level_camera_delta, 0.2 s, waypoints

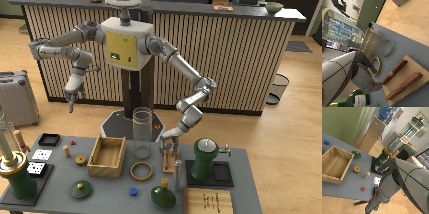R -383 802 1026, 0 100 0, -36 0 -93, 73, tips 9 -10 133, 17 112 134, 7 47 80, -11 44 72. L 71 965 856, -3 89 -46, 100 1 -5, 18, tips 15 -27 134, 16 -75 135, 7 -47 80, -11 -43 71. Base. Camera 1046, 2 62 79, 100 -4 0

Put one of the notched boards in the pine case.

R500500500500500500501t500500500i500500500m500500500r500500500 L501509500499502499501t500500500i499499500m500500501r500500500 B500500500
